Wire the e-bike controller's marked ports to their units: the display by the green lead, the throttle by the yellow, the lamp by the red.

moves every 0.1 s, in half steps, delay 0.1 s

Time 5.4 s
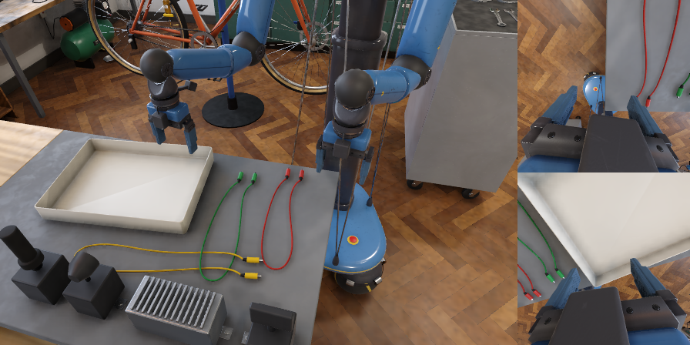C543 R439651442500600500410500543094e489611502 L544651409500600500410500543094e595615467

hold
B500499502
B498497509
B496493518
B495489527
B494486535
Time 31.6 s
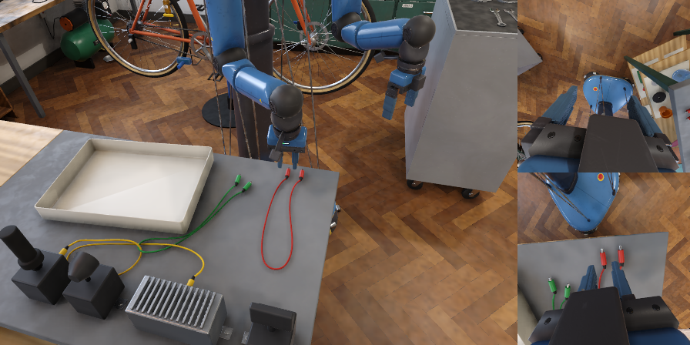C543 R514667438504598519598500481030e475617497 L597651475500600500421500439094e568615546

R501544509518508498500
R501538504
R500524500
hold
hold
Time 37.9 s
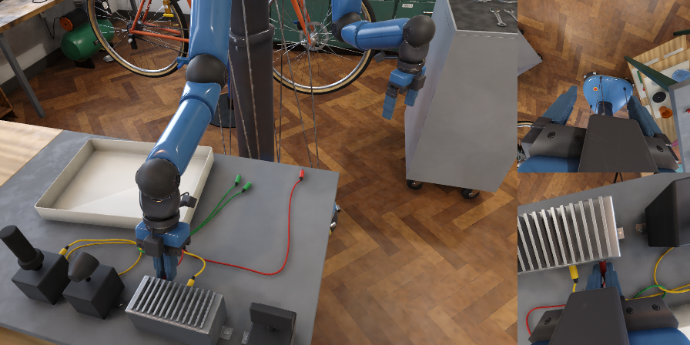C543 R445668352492595471404500527011e465601446 L597651475500600500421500439094e568615546

R494498479497498501500
hold
hold
hold
R499500489
R500500494
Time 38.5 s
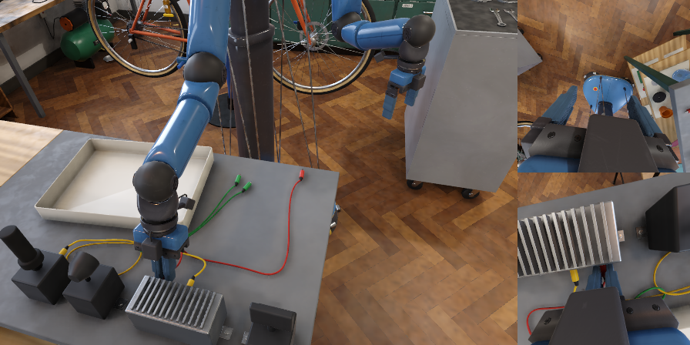C543 R445667351492596472404500527011e465599444 L597651475500600500421500439094e568615546

R501500498
R501500503
hold
R503498503
hold
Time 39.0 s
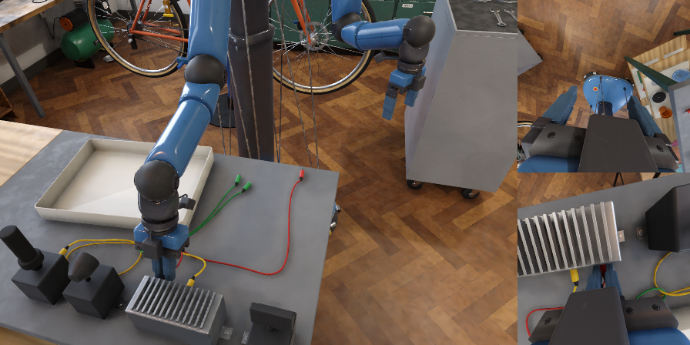C543 R445668351492595470404500526011e465601446 L597651475500600500421500439094e568615545

hold
R501498503500500500519
hold
hold
hold
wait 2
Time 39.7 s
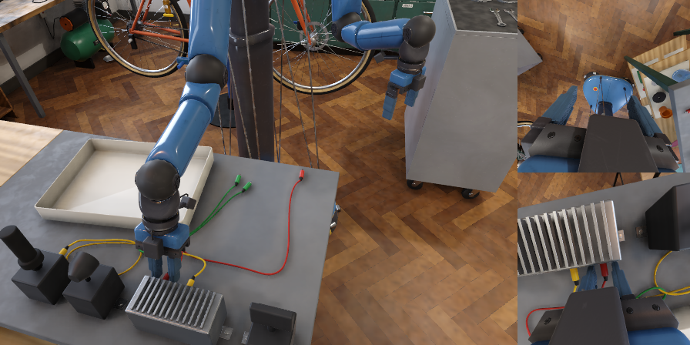C543 R445667351491595470404500527030e466601446 L597651475500600500421500438094e568615546

R501496503
R502478507
R506460515500498500500
R521450530500482500500
R537452546503466499500
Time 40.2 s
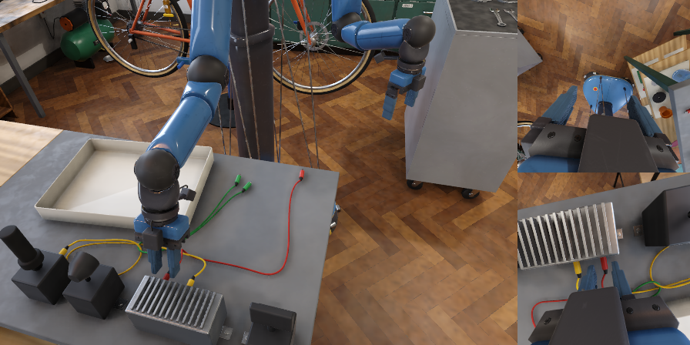C543 R446661354492595470403500524030e466603449 L597651475500600500421500439094e568615546

R548472552503450499500
R556494553502440501500
R558506553502436501500
R558508553503434499500
R559508556503434499500
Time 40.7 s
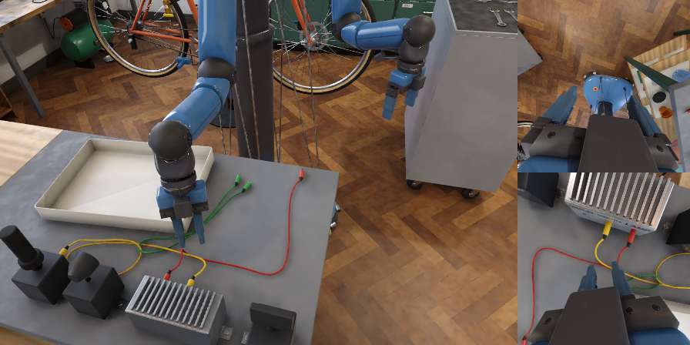C543 R460657368508596471404500473030e469610462 L597651475500600500421500439094e568615546

R559508556502434501500
R557508557502434501500
R557506557502434501500
R557506557502434501500
R557508557502436501500
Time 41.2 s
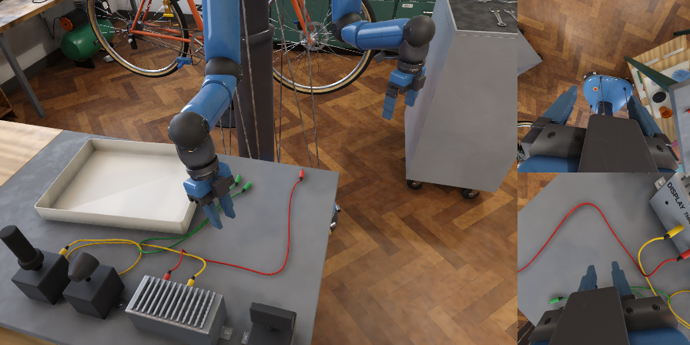C543 R476659384522596482438500421030e472613472 L597651475500600500421500439094e568615546

R555506556502436501500
R555506556502434501500
R554506558500434500500
R554506558500436500500
R552506558502436501500
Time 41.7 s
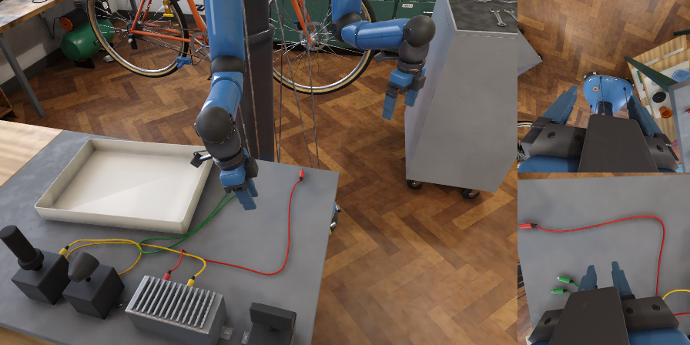C543 R491661400527596499496500400030e475615479 L597651475500600500421500439094e568615546

R552506558501434503500
R552506558499434502500
R550506557500436500500
R551506555500436500500
R551506555500436500500
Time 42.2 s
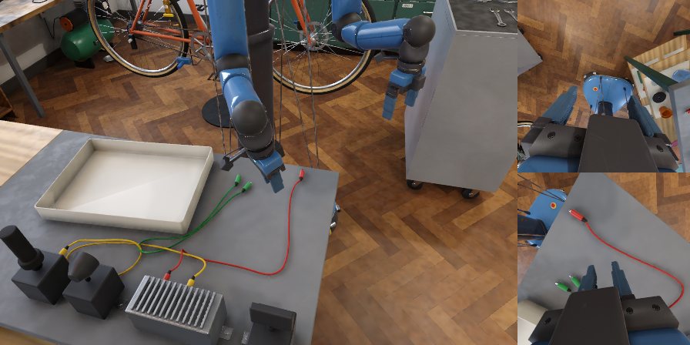C543 R506663416521597514556500417030e478616485 L597651475500600500421500439094e568615546

R550506557500436500500
R549506555500436500500
R548506552500438500500
R543506548500444500500
R534504537500456500500
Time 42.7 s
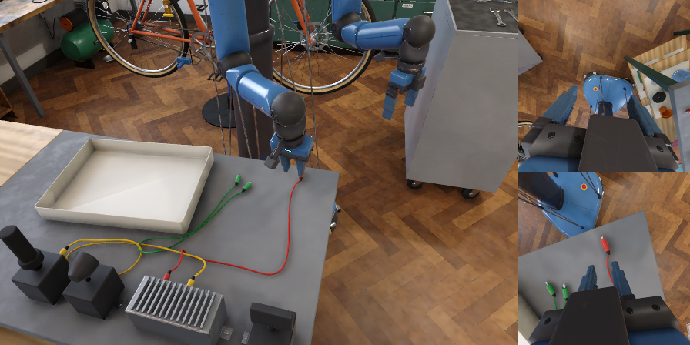C543 R519664431508597522593501464030e479616488 L597651475500600500421500439094e568615546

R523502525500470500500
R511500512501484498500
hold
hold
R501512504503504499500
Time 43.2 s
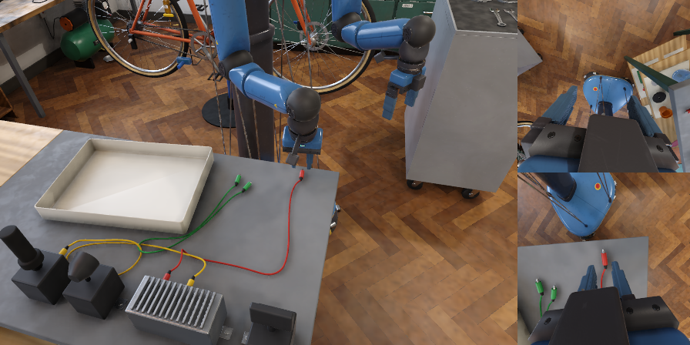C543 R523665435504597524599500483030e480616489 L597651475500600500421500439094e568615546

R502528507507508498500
R503540509509508499500
R504544508509508499500
R501540504
R499530502
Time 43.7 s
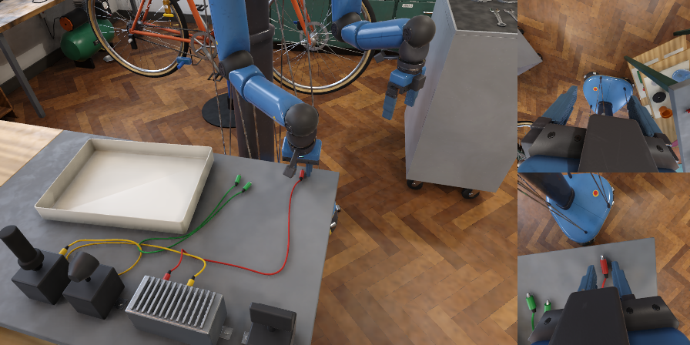C543 R524674437507595530597501477030e480616489 L597651475500600500421500439094e568615546

R500516500
hold
hold
R500500500501500498470
hold
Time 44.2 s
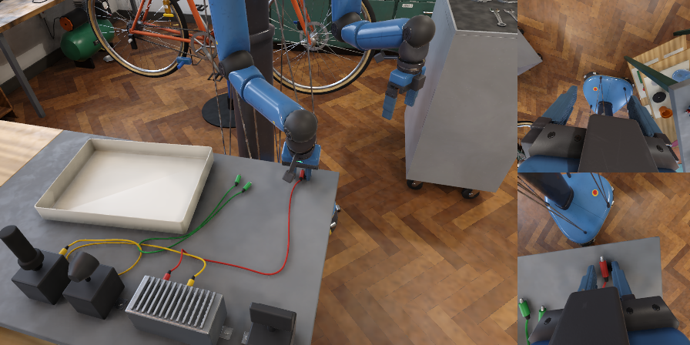C543 R524677437507595530597500477030e480616489 L597651475500600500421500439094e568615546

hold
hold
hold
hold
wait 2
R493484496495504503500
